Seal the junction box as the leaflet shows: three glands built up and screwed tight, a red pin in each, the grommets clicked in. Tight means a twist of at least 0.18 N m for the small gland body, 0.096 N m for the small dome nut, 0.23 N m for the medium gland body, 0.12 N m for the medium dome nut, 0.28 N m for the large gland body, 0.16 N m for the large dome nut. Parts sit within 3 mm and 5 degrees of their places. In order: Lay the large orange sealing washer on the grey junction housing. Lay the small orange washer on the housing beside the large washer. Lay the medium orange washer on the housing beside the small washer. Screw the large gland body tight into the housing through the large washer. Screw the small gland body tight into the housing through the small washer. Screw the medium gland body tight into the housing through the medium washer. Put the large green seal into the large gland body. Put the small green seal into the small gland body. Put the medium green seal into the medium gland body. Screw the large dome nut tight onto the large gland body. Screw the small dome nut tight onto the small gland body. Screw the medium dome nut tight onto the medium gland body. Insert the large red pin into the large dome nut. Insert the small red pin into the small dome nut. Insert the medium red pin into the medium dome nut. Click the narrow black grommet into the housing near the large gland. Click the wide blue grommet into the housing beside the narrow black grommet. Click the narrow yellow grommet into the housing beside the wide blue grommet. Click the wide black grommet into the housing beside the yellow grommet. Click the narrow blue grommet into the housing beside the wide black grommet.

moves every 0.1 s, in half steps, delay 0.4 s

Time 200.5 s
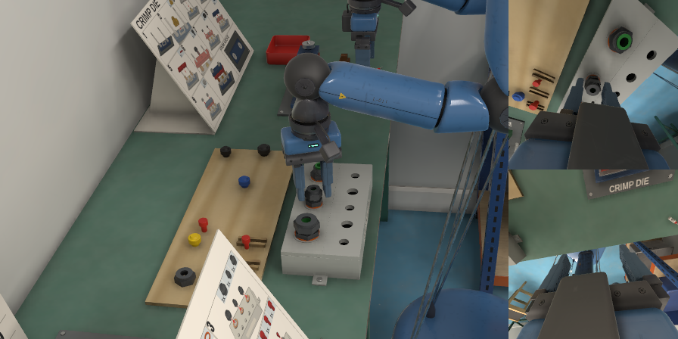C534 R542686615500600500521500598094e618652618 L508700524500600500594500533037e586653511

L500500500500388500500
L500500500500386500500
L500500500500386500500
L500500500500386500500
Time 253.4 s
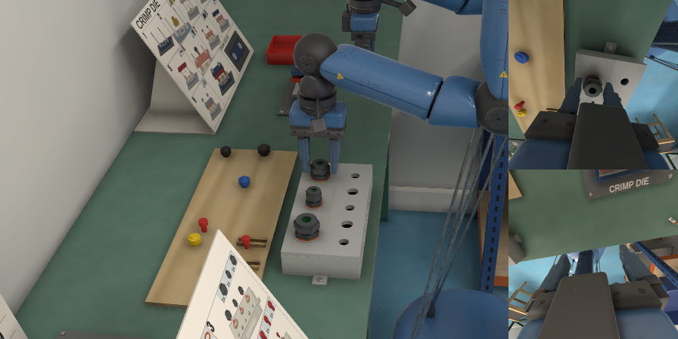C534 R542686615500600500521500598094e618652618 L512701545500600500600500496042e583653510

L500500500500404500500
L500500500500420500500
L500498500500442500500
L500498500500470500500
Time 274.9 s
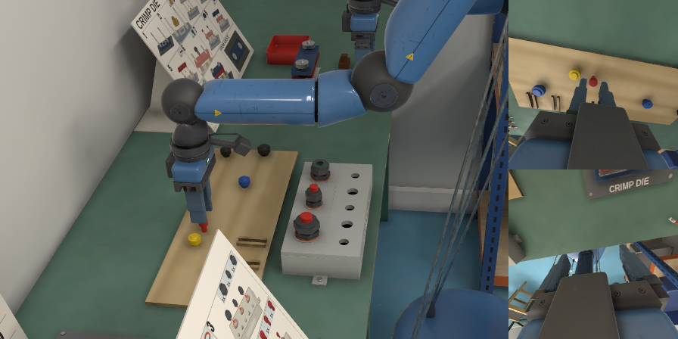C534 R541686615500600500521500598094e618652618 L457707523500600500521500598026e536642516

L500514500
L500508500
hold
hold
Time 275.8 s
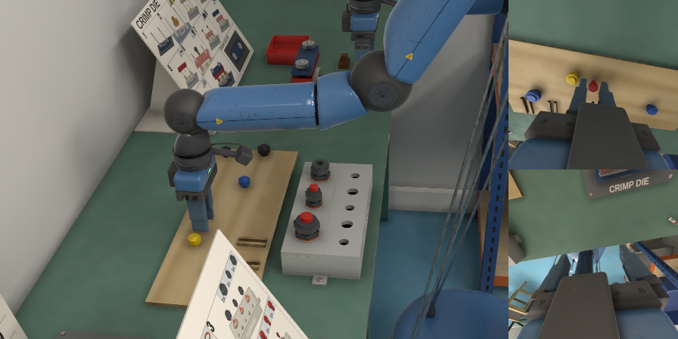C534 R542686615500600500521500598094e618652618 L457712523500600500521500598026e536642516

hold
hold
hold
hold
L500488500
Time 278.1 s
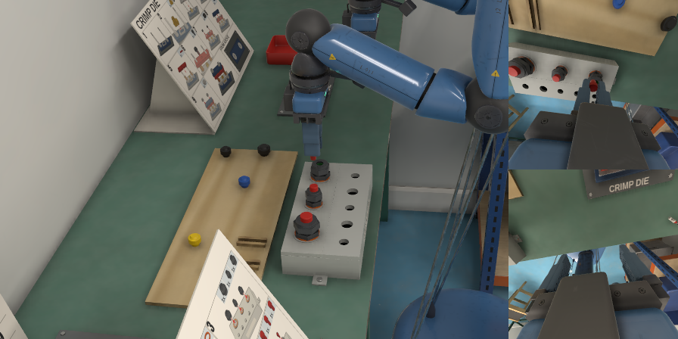C534 R542686615500600500521500598094e618652618 L511690544500600500521500598016e580653511

hold
hold
hold
L500504500
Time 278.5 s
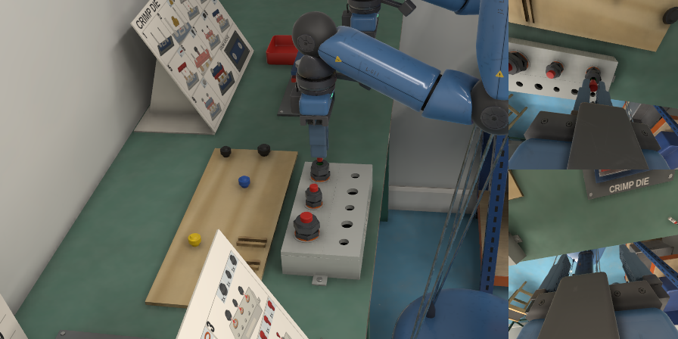C534 R541686615500600500521500598094e618652618 L512692545500600500521500598016e582653511

L500508502
L500510502
L500510500
L500508500
L500510500
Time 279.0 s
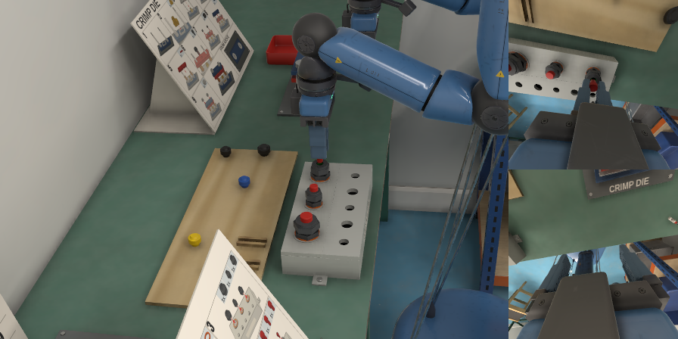C534 R542686615500600500521500598094e618652618 L512693545500600500521500598016e582653511

L500510500
L500510500
L500508500
L500508500
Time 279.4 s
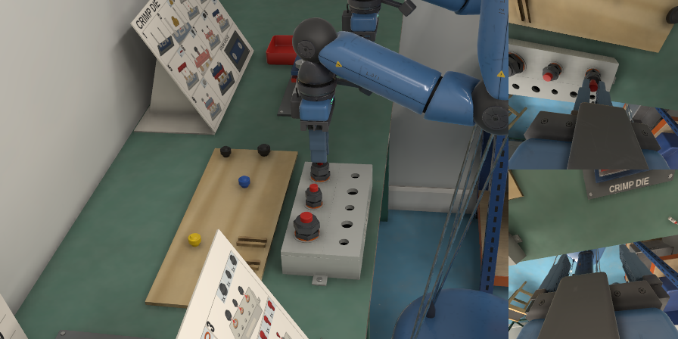C534 R542686615500600500521500598094e618652618 L512695545500600500521500598016e582653510

hold
hold
hold
hold
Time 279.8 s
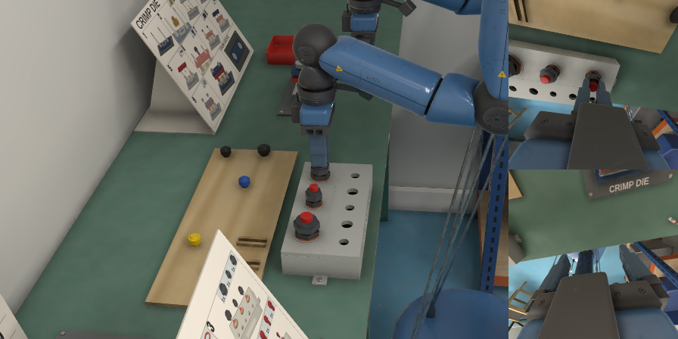C534 R542686615500600500521500598094e618652618 L512697545500600500521500598016e583653510

L500500500500500500515
hold
hold
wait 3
L500492500
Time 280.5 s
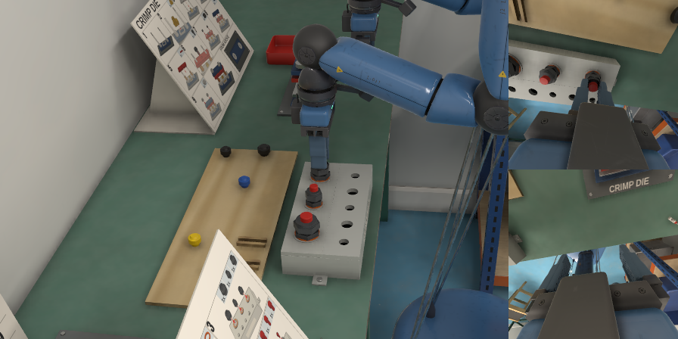C534 R542686615500600500521500598094e618652618 L512697545500600500521500598031e583653510

L500476500
L485474512500502500500
L460486535500504500500
L434498556500508500500
L412508575500512500500
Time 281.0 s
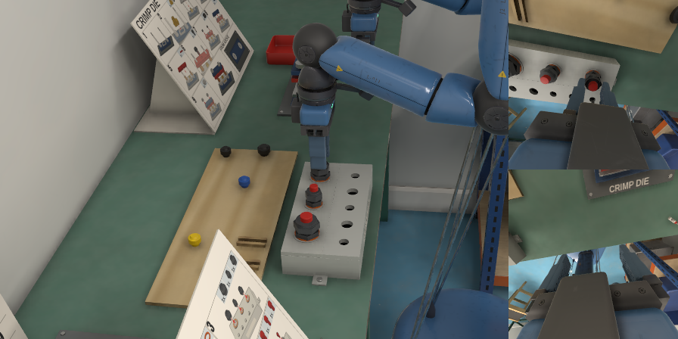C534 R542686615500600500521500598094e618652618 L512695545500600500521500598031e582653510

L403514584500514500500
L400514587500516500500
L400514587500518500500
L402516586500518502500
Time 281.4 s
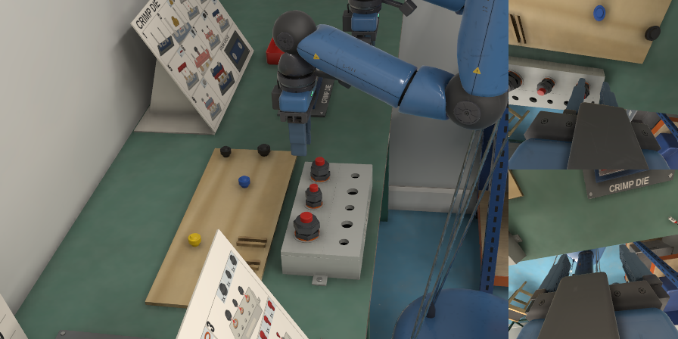C534 R542686615500600500521500598094e618652618 L499694557500600500527500596031e567652519

L413522577502518502500
L429530561502516502500
L454534540500512502500
L480530519500510502500
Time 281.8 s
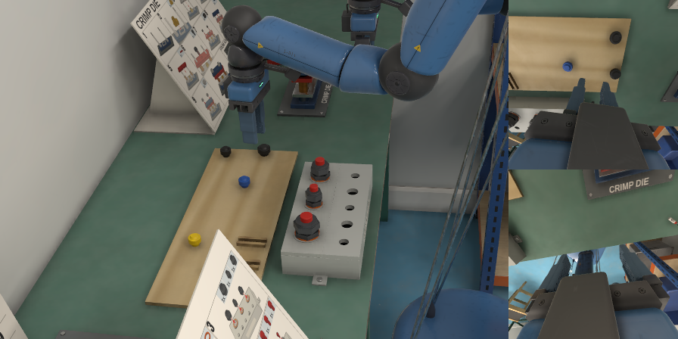C534 R541686615500600500521500598094e618652618 L476698576501600499539500592031e544643534

L495522505502506502500
L500514500
L500506498
hold
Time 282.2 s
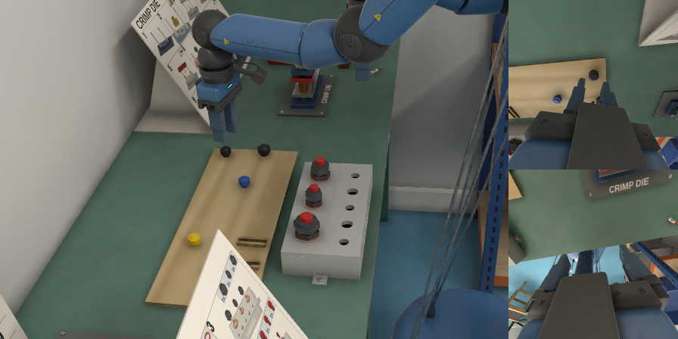C534 R541686616500600500521500598094e618652618 L465705586501600499549500587031e531633543

hold
hold
L500518500
L500532500
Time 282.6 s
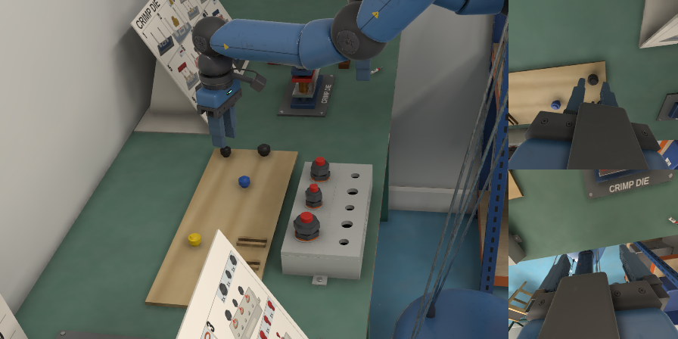C534 R542686615500600500521500598094e618652618 L465707586500600500549500587031e531632543

L500528500
L500520500
L500510500
hold
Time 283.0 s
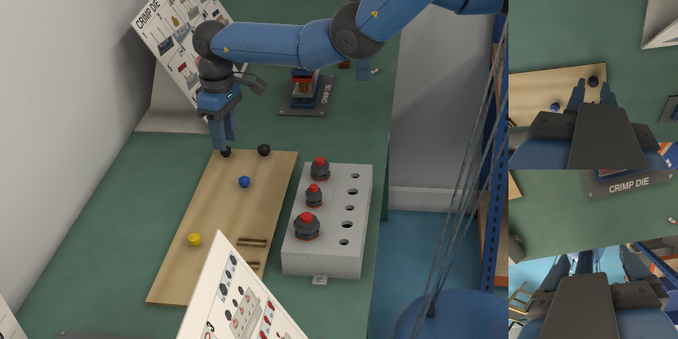C534 R542686615500600500521500598094e618652618 L465711586500600500549500587031e530631544

hold
L500500500500500500469
hold
L500498500
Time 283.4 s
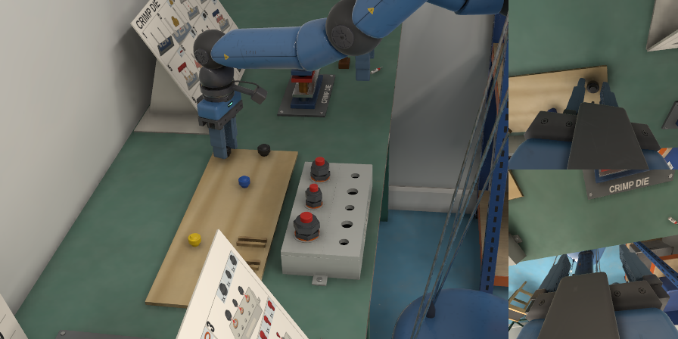C534 R542686615500600500521500598094e618652618 L465713586500600500549500587031e529631544

hold
hold
hold
hold
hold
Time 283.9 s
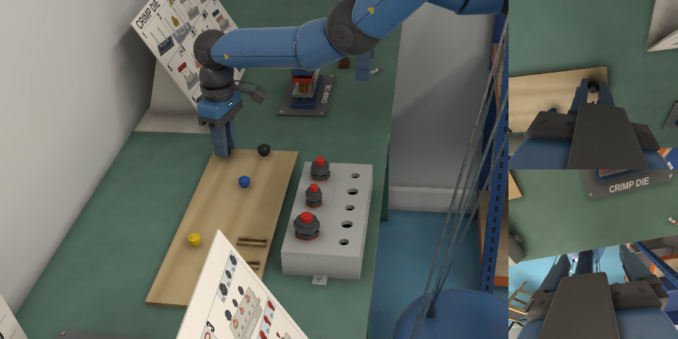C534 R542686615500600500521500598094e618652618 L465713586500600500549500587022e529631544

L500488500
L500474500
L502452500
L505436495
L520436469
L535444439
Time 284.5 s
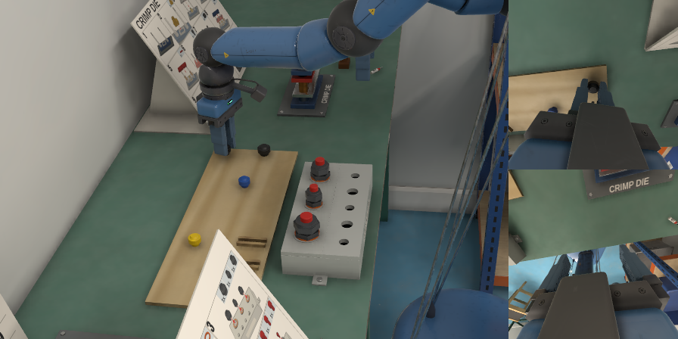C534 R541686616500600500521500598094e618652618 L465711586500600500549500587022e530632544

L550460415
L562480396
L567492385
L569494385
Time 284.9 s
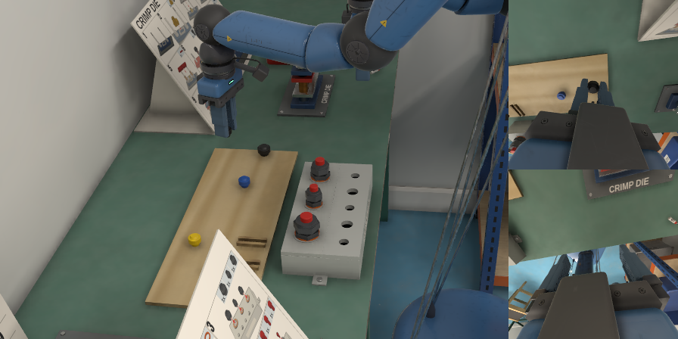C534 R541686616500600500521500598094e618652618 L469697579499600500549500587022e538639537

L569494387
L569494387
L569492385
L568492383
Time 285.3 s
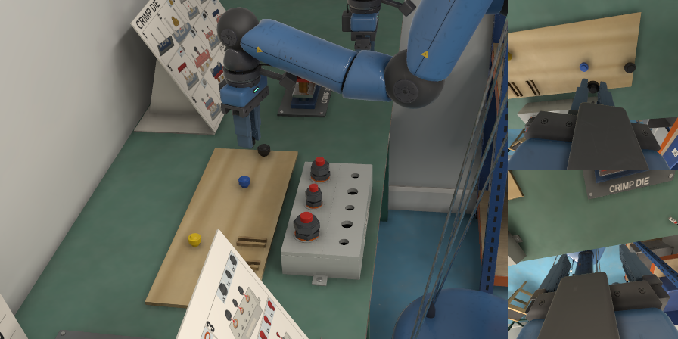C534 R542686615500600500521500598094e618652618 L483693555499600501549500587022e555649523

L569494385
L569494385
L567496385
L567502387
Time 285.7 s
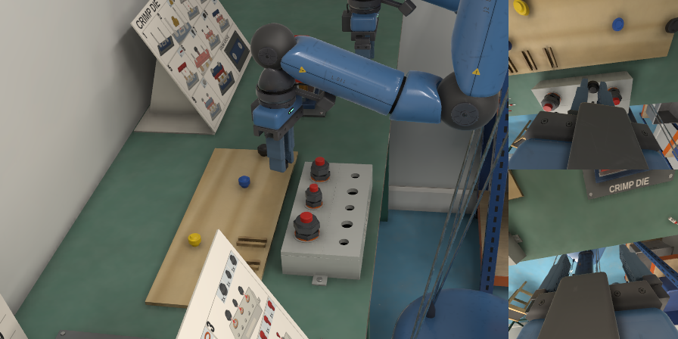C534 R542686616500600500521500598094e618652618 L498691530500600501549499587022e574653513

L555520409
L537544439
L518550468
L507540489
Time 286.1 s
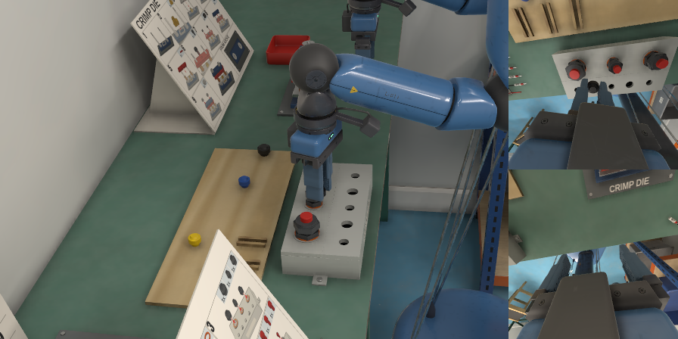C534 R542686615500600500521500598094e618652618 L513690505500600501549499587021e590652513

L502524498
L500514500
L500508500
hold
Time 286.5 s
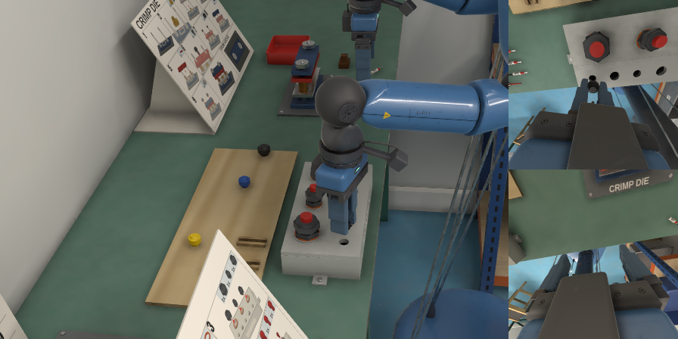C534 R542686615500600500521500598094e618652618 L518699497500600500549500587021e595652516

hold
hold
L502504500
L502506500
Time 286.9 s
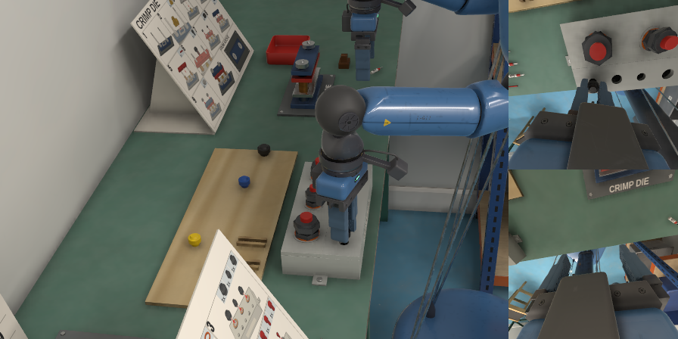C534 R542686615500600500521500598094e618652618 L518701496500600500549500587021e595652516

L500508500
L500510500
L500510500
L500510500
L502510500
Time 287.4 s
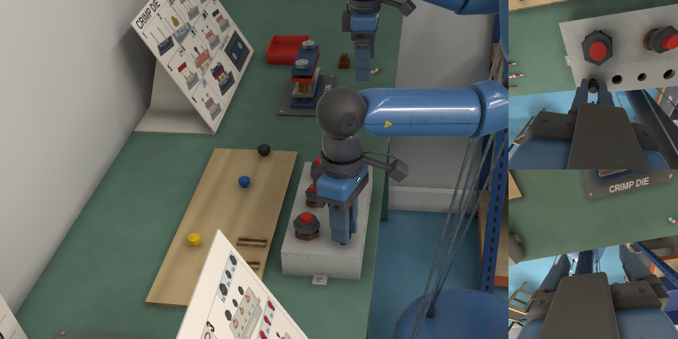C534 R542686615500600500521500598094e618652618 L518703496500600500549500587021e595652516

L502506500
hold
hold
L500500500
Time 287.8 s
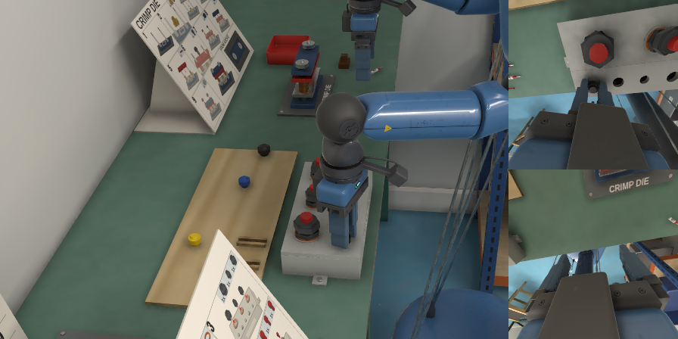C534 R542686615500600500521500598094e618652618 L518705496500600500549500587022e596652516

hold
hold
hold
hold
L500500500500500500515
L500500500500500500514
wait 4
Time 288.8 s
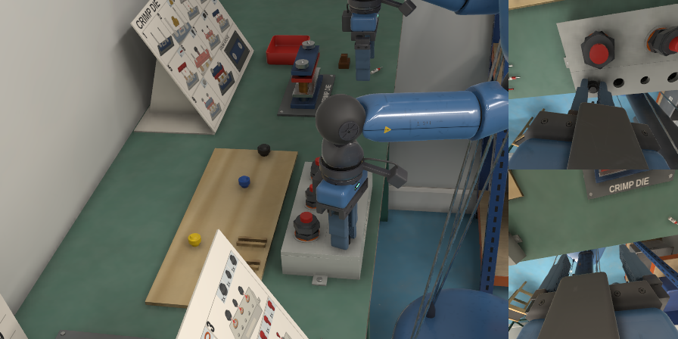C534 R542686615500600500521500598094e618652618 L518705496500600500549500587021e595652516

L502494500
L502484500
L500470500500498500500
L500452500500496500500
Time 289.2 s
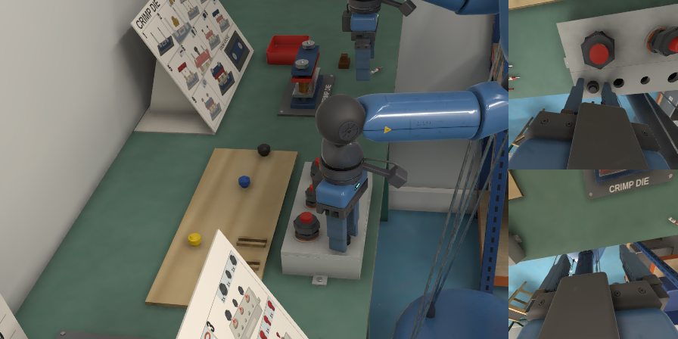C534 R542686615500600500521500598094e618652618 L518705496500600500549500587035e595652516

L480446498500490500500
L437456494500482500500
L400478492500476500500
L384502492500472500500
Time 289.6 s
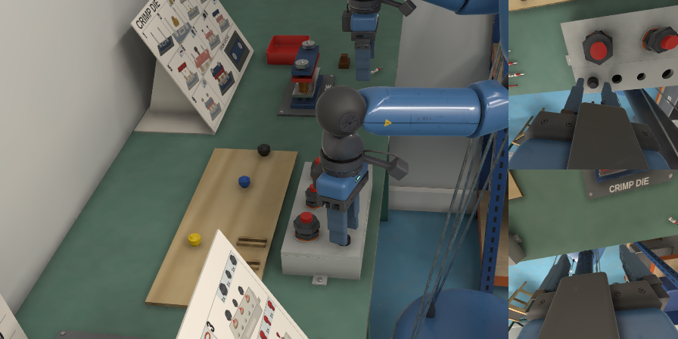C534 R542686615500600500521500598094e618652618 L518698496500600500548500588035e595652516

L380516490500470500500
L382518490500470500500
L386520490500470500500
L388524491500470502500
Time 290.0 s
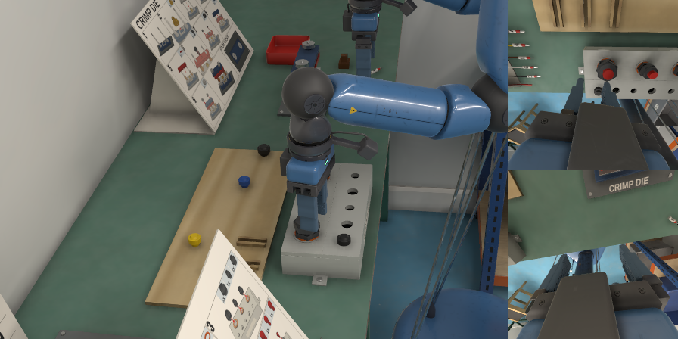C534 R542686615500600500521500598094e618652618 L499693495500600500532500595035e575653511

L403528494500470502500
L433534494500474502500
L463534496500480502500
L486528498500486502500
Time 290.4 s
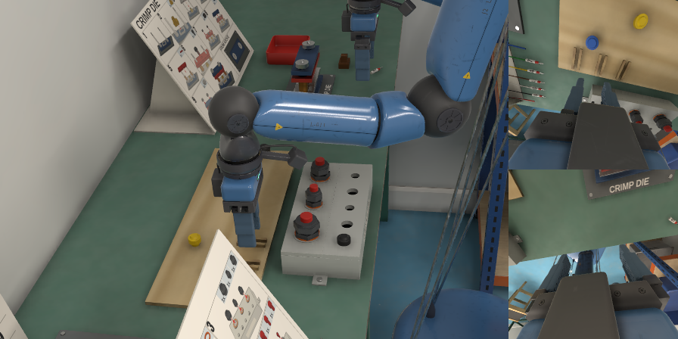C534 R542686615500600500521500598094e618652618 L473698493501600500509500600035e551648507

L498518500498492502500
L500510500
L500506500
L500504500
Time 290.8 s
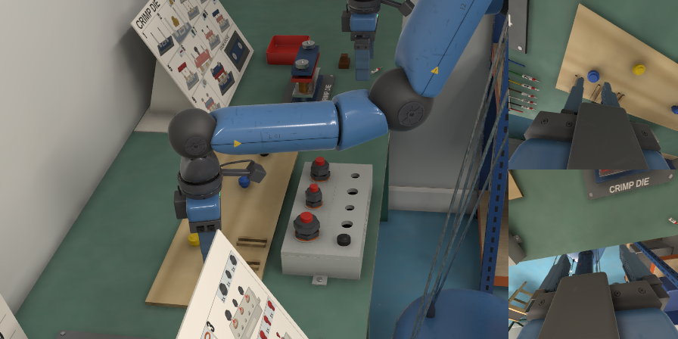C534 R541686615500600500521500598094e618652618 L463705492501600500493500600035e542645505

hold
hold
hold
L502516500
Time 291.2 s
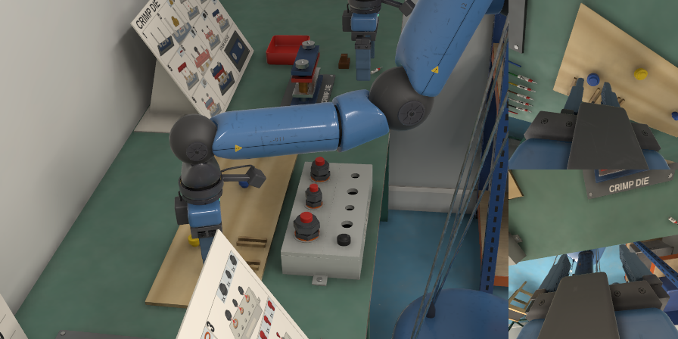C534 R542686615500600500521500598094e618652618 L463707492500600500491500600035e542645505

L502530500
L500528500
L498520498
L500510500
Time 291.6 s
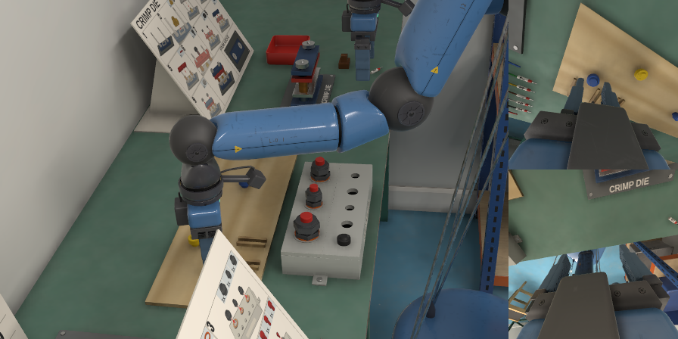C534 R542686615500600500521500598094e618652618 L463709492500600500491500600035e542645505

hold
hold
hold
L500500500500500500465
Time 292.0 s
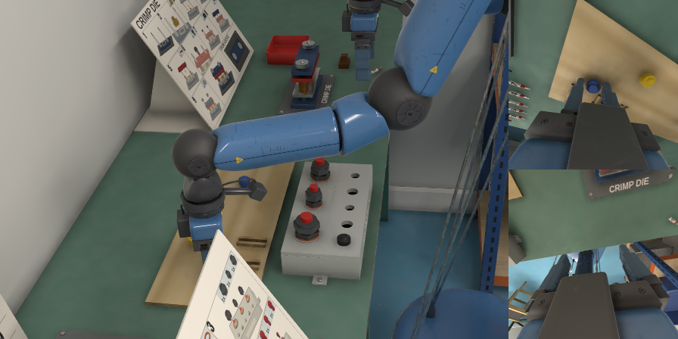C534 R541686615500600500521500598094e618652618 L463713492500600500491500600035e541644505

hold
hold
hold
hold
hold
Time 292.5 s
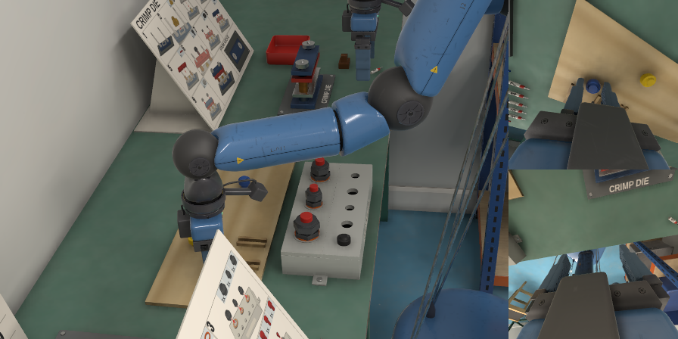C534 R542686615500600500521500598094e618652618 L463713492500600500491500600035e541644505

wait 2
L500488500
L500472500
L500456500
L506442501
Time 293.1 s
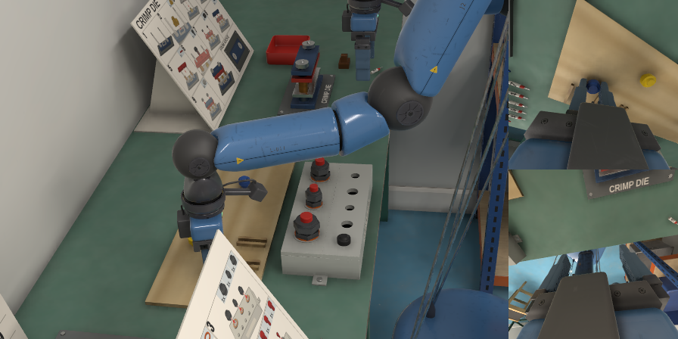C534 R542686615500600500521500598094e618652618 L463713492500600500491500600025e541644505

L529430509
L558430517
L587450524
L608474529
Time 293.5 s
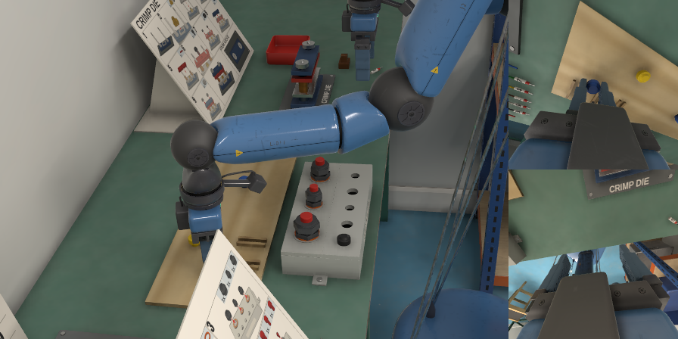C534 R541686615500600500521500598094e618652618 L463706492500600500491500600025e543645506

L615484532
L617486532
L617488532
L615492532502500498500
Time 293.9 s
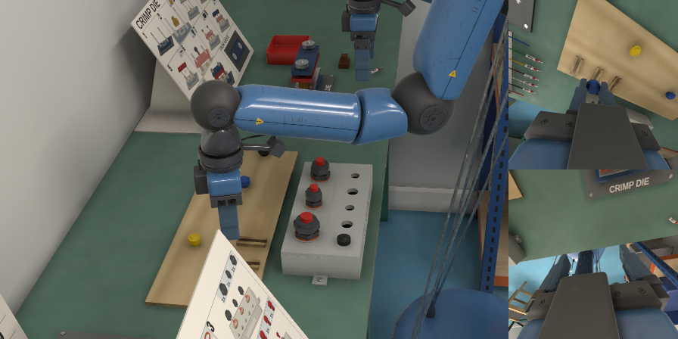C534 R541686615500600500521500598094e618652618 L478693496499600499492500600025e559651509

L611506531
L598522528
L562538517
L525546505
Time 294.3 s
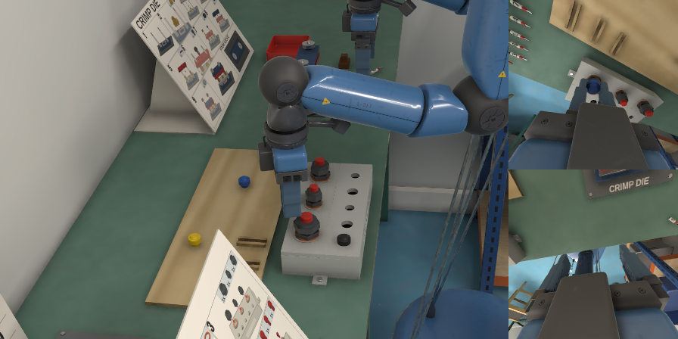C534 R542686615500600500521500598094e618652618 L503690503499600499491500600025e583653512

L504540502
L498526500
L498514500
L500508500
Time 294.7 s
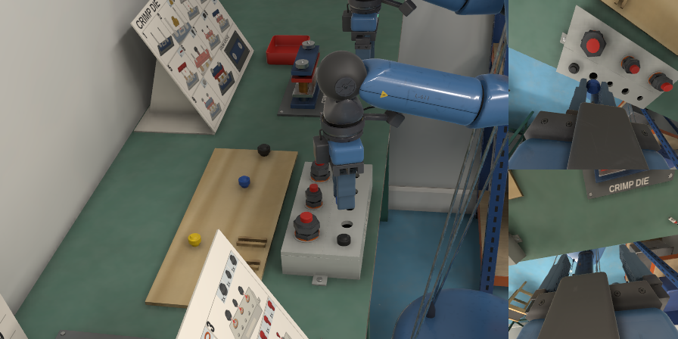C534 R542686616500600500521500598094e618652618 L521696508500600500492500600025e600651513

hold
hold
hold
hold
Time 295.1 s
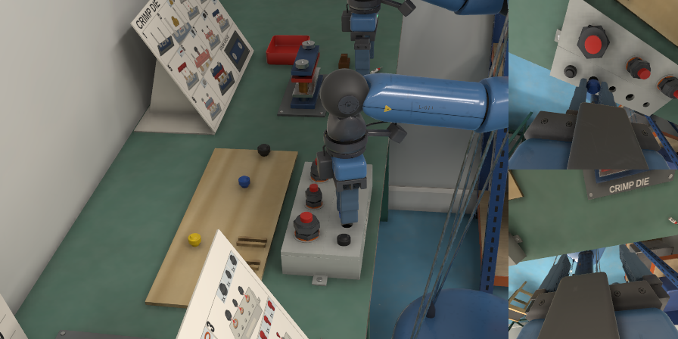C534 R541686615500600500521500598094e618652618 L521701508500600500492500600025e600651513

hold
hold
L500502500
L500506500
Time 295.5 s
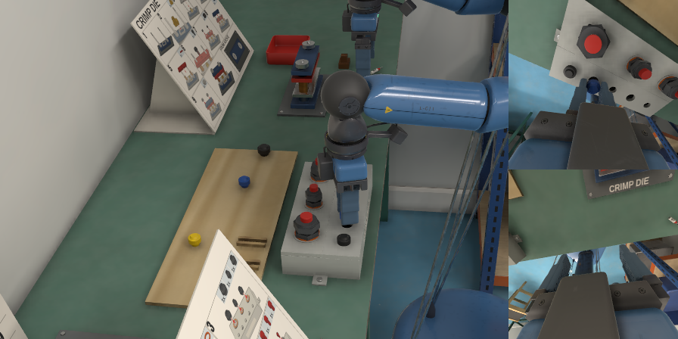C534 R542686615500600500521500598094e618652618 L521701508500600500492500600025e600651513

L500508500
L500508500
L500510500
L500510500
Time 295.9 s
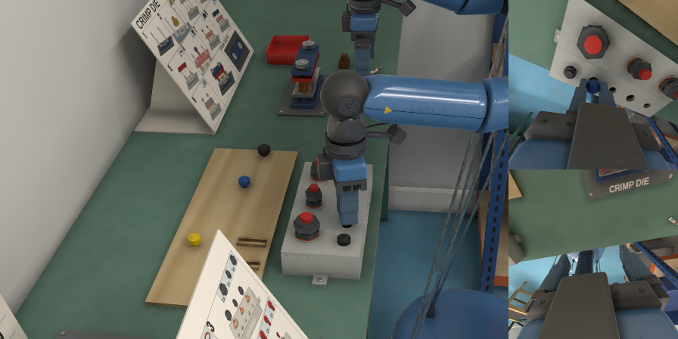C534 R542686615500600500521500598094e618652618 L521702508500600500492500600025e600651513

L502508500
L502506500
L500506500
hold
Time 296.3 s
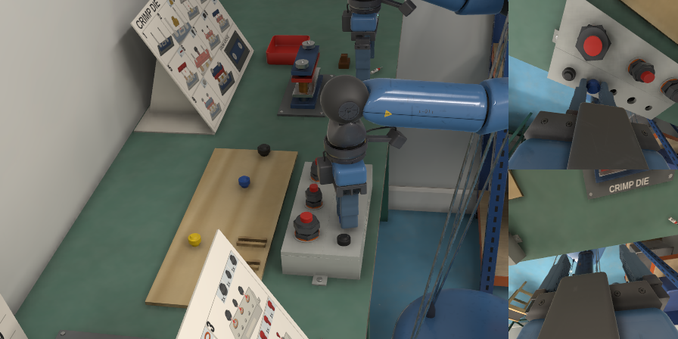C534 R542686615500600500521500598094e618652618 L521704508500600500492500600025e600651513

L502502500
hold
hold
L502502500498500500515
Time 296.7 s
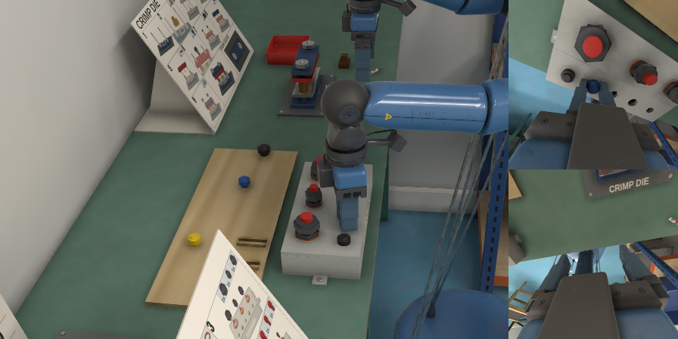C534 R542686615500600500521500598094e618652618 L521705508500600500492500600026e600651513

L502502500498500500507
hold
hold
hold
hold
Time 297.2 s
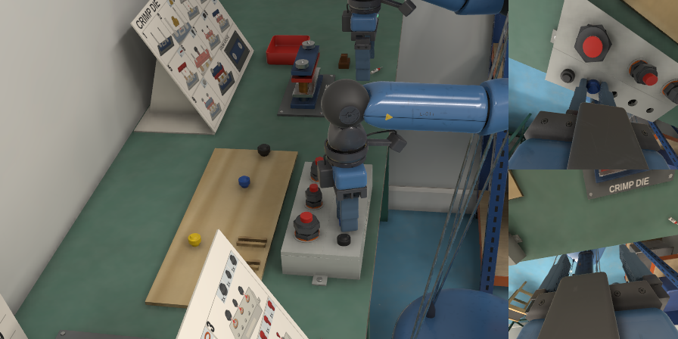C534 R542686615500600500521500598094e618652618 L521705508499600500491500600025e601651513

L500494500
L500482500
L498462500
L494442501
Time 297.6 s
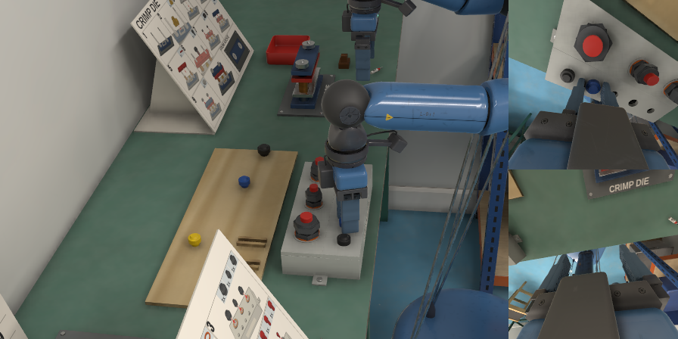C534 R542686615500600500521500598094e618652618 L521705508500600500491500600033e601651513

L464444502500502498500
L414464506500504498500
L380488510500504500500
L368506512500506500500
